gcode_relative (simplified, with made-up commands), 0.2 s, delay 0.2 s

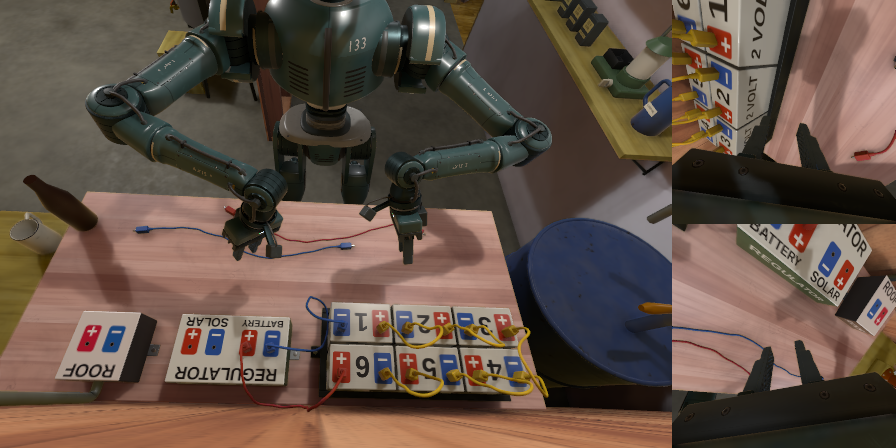R 483 -167 196, 15 -33 -93, 65 -67 35, 31. L 470 203 194, 46 20 -87, -88 -2 -47, 38. Base. Camera 767 6 836, -49 4 -87, -2 100 6

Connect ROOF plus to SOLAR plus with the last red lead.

T1 G91 G1 X-29.9 Y-16.2 Z-15.8 A-3.1 B5.4 C0.9 S30.6
T2 G91 G1 X-22.1 Y16.8 Z-20.9 A6.7 B1.6 C-5.2 S37.6
